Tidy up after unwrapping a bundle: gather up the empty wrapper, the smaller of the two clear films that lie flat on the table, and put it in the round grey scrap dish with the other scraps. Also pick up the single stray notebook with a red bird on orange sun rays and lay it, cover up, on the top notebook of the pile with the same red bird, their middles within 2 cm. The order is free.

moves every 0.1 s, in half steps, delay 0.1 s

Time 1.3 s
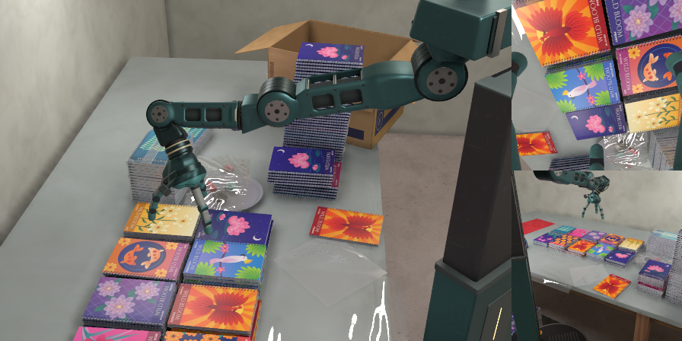C533 R459736567500600500438500579148t500416653i573542653m427542653e513668574

hold
R496506505500496504500t500506500i495497500m505497500
R489516510501490512500t500512500i490494500m510494500
R483528519501484518500i490494500m510494500
R480534526503478523500t500509500i491495500m509495500
R476536529504474526500t500506500i491495500m509495500
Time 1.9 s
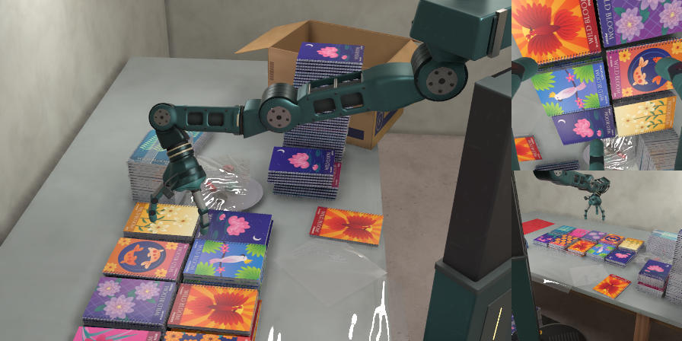C533 R457739569493600500434495575131t500426653i564537653m436537653e514672575

R479538528505472527500t500505500i491495500m509495500
R481534528505472527500t500505500i491495500m509495500
R488534527505472527500t500507500i491495500m509495500
R490530526506470525500t500508500i497498500m503498500
R496530524507470523500t500508500i496498500m504498500
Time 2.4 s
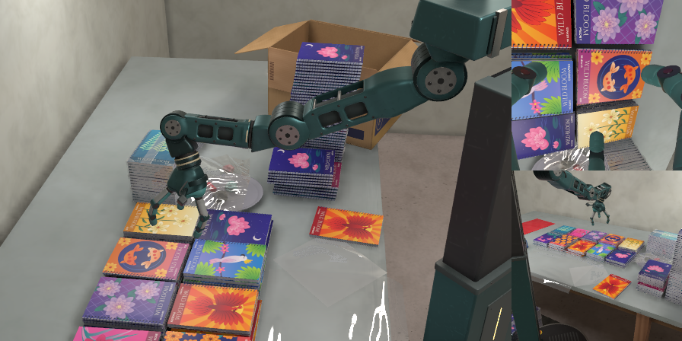C533 R451749577468595499420474554103t500437653i550529653m450529653e520684577

R496526524508470521500i500500499m500500499
R501526522511468520500t500504500i488493499m512493499
R505524522511468520500t500498500i498499500m502499500
R511524520511468518500t500502499
R515520520512468517500
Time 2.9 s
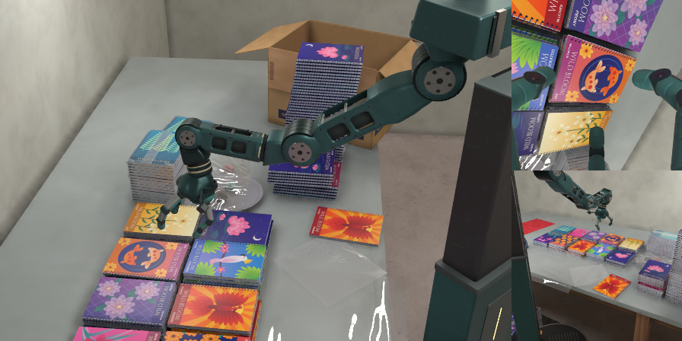C533 R450755582454588495415457530088t500443653i543525652m457525652e527696578

R520518518513466515500t500503500
R525520518513466515500
R527520517514466513500
R532518517515466511500
R537516515514466508500
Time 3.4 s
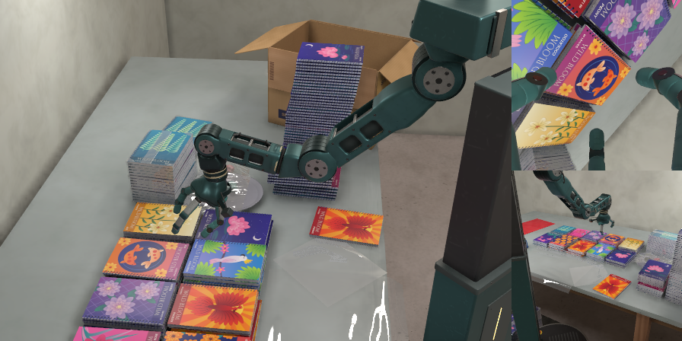C533 R455760587444582489417444500092t500445653i546527653m454527653e537708579

R542516515515466507500
R546516514517466506500
R551514514518466504500
R555514514516466503500
R558512513517466501500
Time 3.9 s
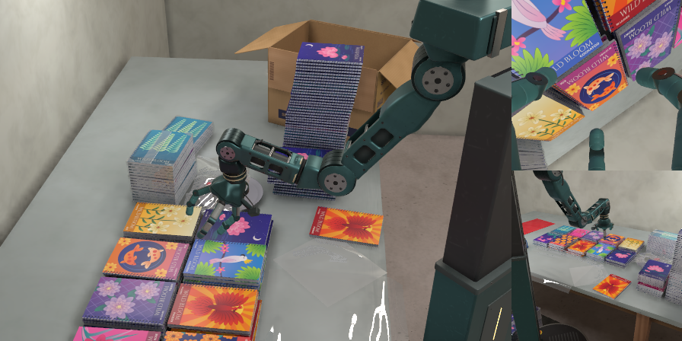C533 R468764591444581483427442464092t500445653i546527653m454527653e549717578

R562512513519466497500
R569510513520466496500
R573510513520466496500
R577510513519466493500
R579506514519468491500
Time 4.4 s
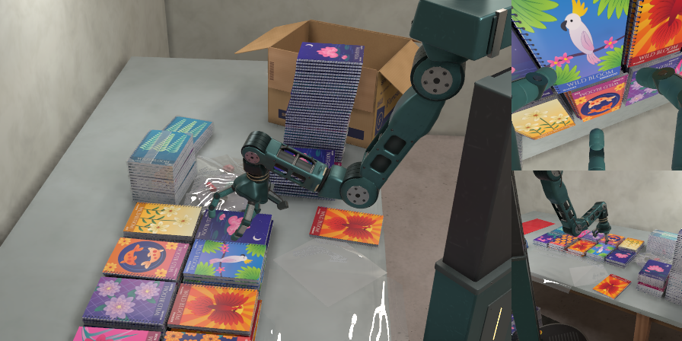C533 R485767594451585480442451435092t500445653i547527653m454527653e562725576

R583504516518468489500
R586502515519468487500
R591500513520470485500
R594496512518470484500
R597492513517470481500
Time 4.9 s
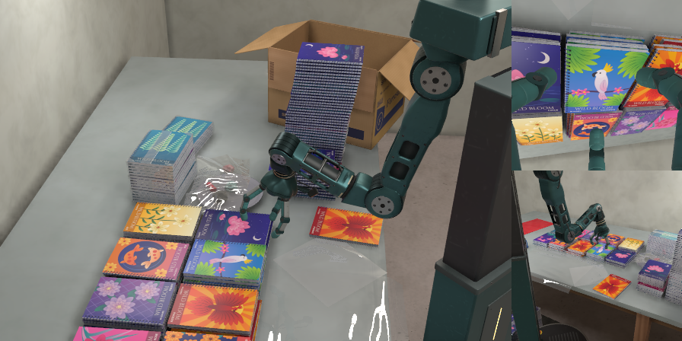C533 R508768598466593484459470414092t500445653i547527653m453527653e577730573

R601490515518472480500
R603486514519474478500
R606482513517474477500
R601480510515476476500
R593478507514478478500
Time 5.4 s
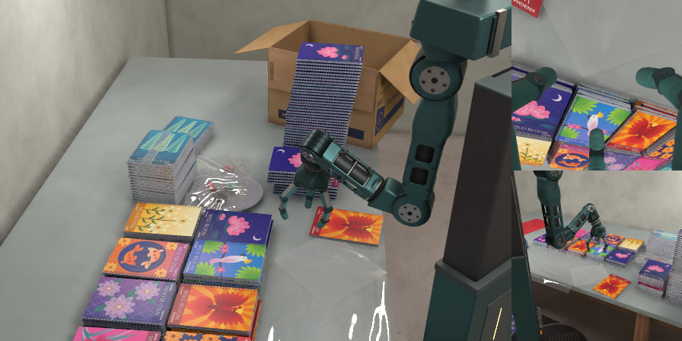C533 R534764602487599493478490403092t500445653i547527653m453527653e593732567

R578480507511484481500
R559484505508488486500
R534490502504494491500
R513496501502496495500
hold
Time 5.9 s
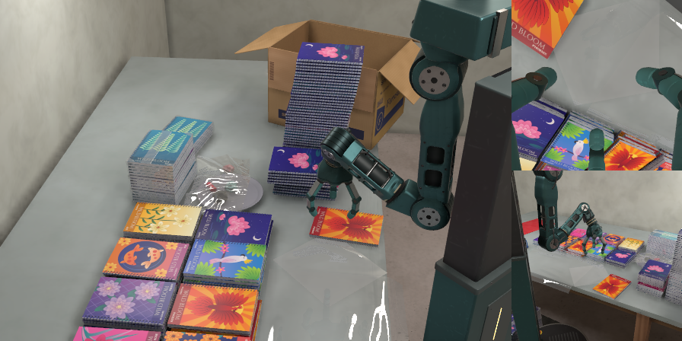C533 R550760603499600500488500401092t500445653i547527653m453527653e603732563

hold
hold
R500504500
R500514500e500514500
R500530500e500532500
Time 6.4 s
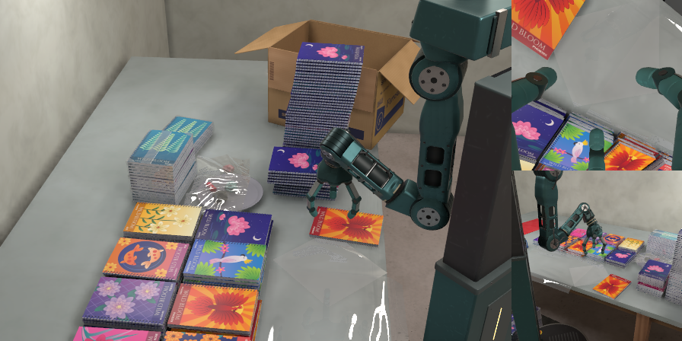C533 R550761604500600500489500401092t500445653i547527653m453527653e603732563

R500544500e500544500
R500554500e503544497
R500554500e505544498
R500546500e503544499
R500542500e500544500
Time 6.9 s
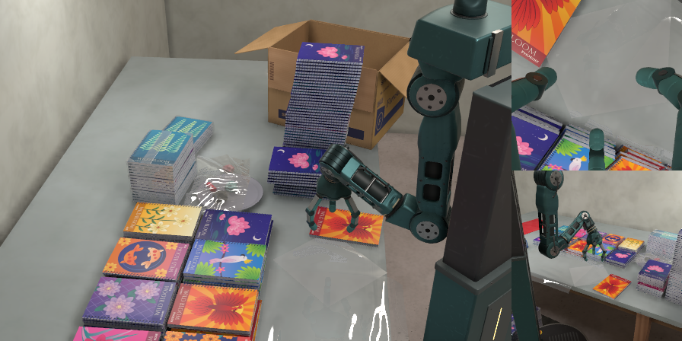C533 R550772604500600500489500401092t500445653i547527653m453527653e604741563

R500544500e500544500
R500544500e500544500
R500542500e500544500
R500540500e497544501
R500542500e499544502
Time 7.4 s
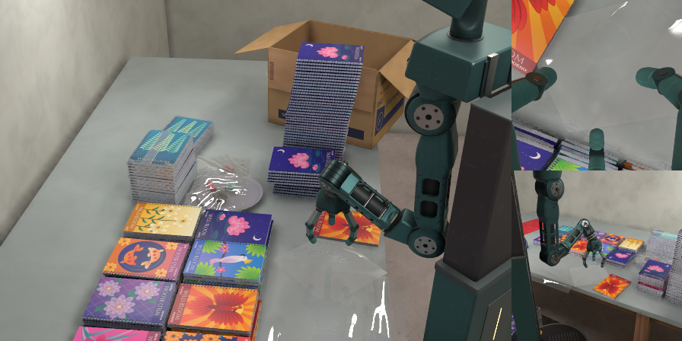C533 R550783604500600500489500401092t500445653i547527653m453527653e604753563

R500540500e497544501
R500532500e495544502
R500518500e495530502
hold
hold
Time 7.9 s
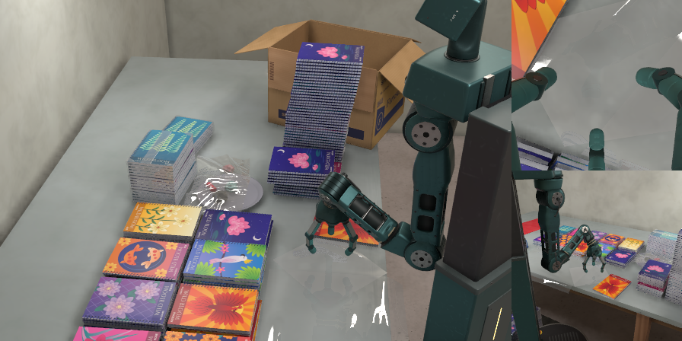C533 R550791604500600500489500401092t500445653i547527653m453527653e603763563

R500502500
hold
hold
R500510500
R500526500
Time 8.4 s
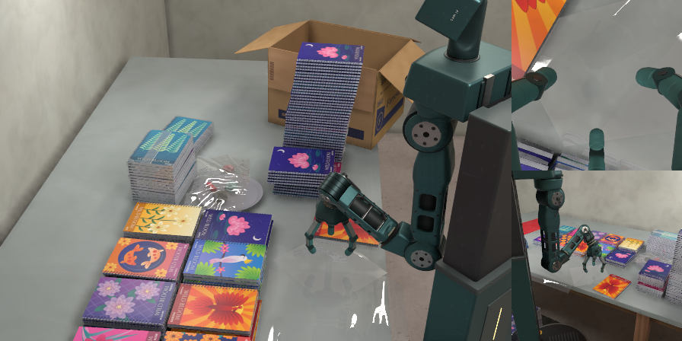C533 R550792604500600500489500401092t500445653i547527653m453527653e603763563

R500536500
R498536499
R498530499
R500522500
R500516500
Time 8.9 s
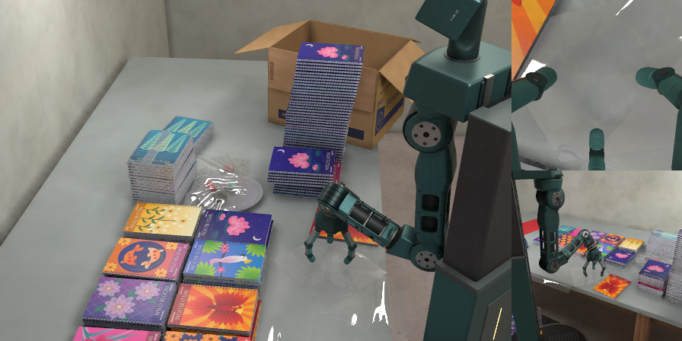C533 R550800603500600500489500401092t500445653i547527653m453527653e605763562

R500516500
R500512500
hold
hold
Rt500503500i497498500m503498500
Rt500505500i496498500m504498500
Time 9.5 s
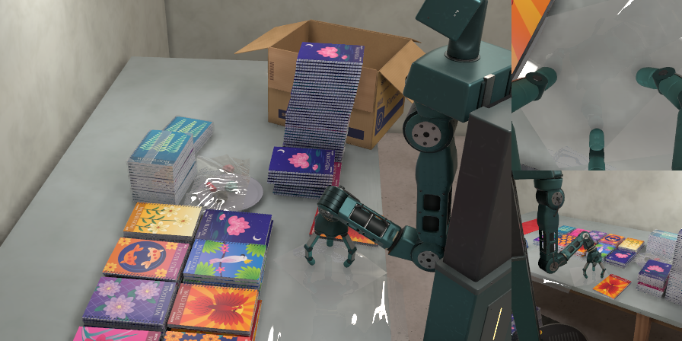C533 R550802604500600500489500401092t500445653i547527652m454527652e606763562

hold
Rt500505500i496497500m504497500
Rt500505500i496497500m504497500
Rt500505500i496497500m504497500
Rt500505500i496498500m504498500
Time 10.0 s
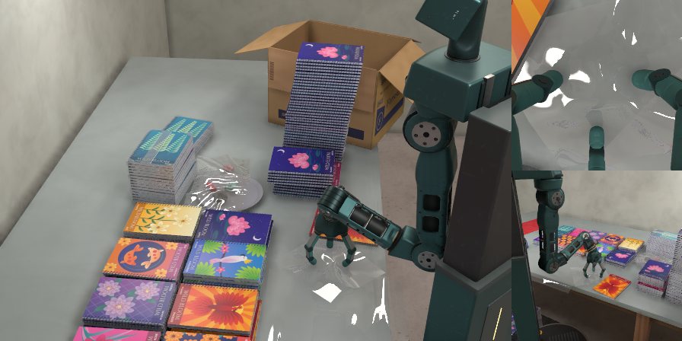C533 R550802603500600500489500401080t500453653i542524652m458524652e606763562

Rt500505499i496498500m504498500
Rt500505499i496498500m504498500
Rt500505500i496498500m504498500
Rt500504500i496498500m504498500
Rt500504500i496498500m504498500
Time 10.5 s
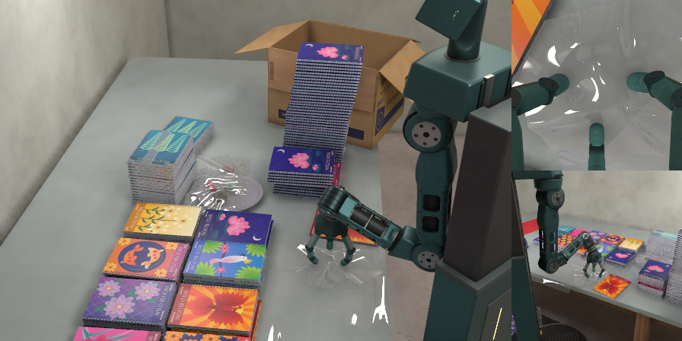C533 R550802603500600500489500401068t500460652i538522652m463521652e606763562

Rt500505500i496498500m504498500
Ri496498500
Rt500504500m504498500
Rt500504500i496498500
Rt500504500m503498500
Rt500504501i497498501m503498501
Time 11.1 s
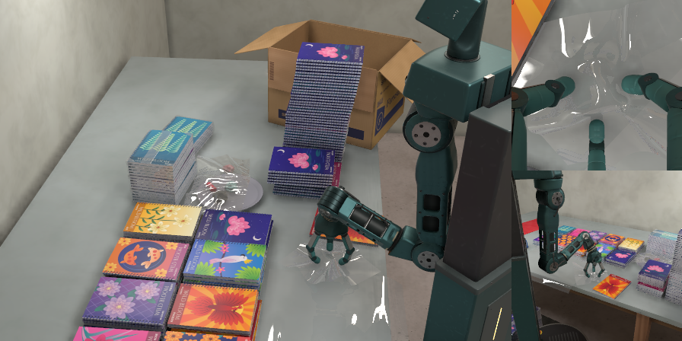C533 R550802604500600500489500401056t500466652i533519652m468519652e606763562

Rt500504501i497498501m503498501
Rt500505500i497498500m503498500
Rt500506500i496498500m504498500
Rt500506500i496498500m504497500
Rt500505500i496498500m504498500
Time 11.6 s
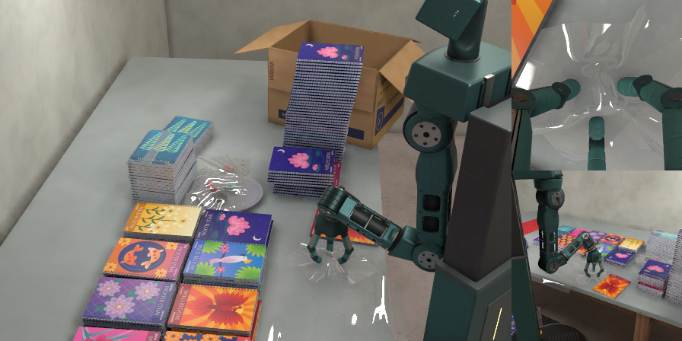C533 R550802604500600500489500401045t500472653i528516652m472516652e607763562

Rt500505500i496498500m504498500
Rt500506500i496498500m504498500
Rt500505500i496498500m504498500
Rt500505500i496498500m504498500
Rt500505500i496498500m504498500
